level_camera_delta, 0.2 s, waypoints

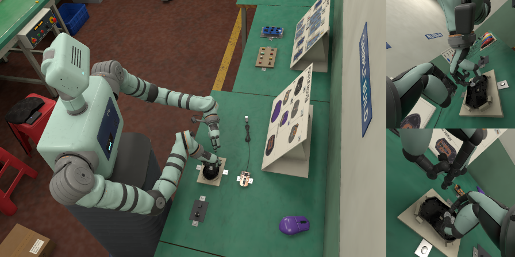R -74 1209 771, -1 100 -1, 95 1 -30, 6, tips 15 25 90, 16 50 92, 5 38 54. L -52 1160 826, 3 83 -56, -25 54 80, 0, tips 18 -38 67, 14 -40 105, 5 -36 62. Base. Camera 1238, -10 77 63, 99 13 0

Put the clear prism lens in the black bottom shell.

R501507501501500500494t501505498i501496498m500500500 L500500500t501501500i499499500m500500500
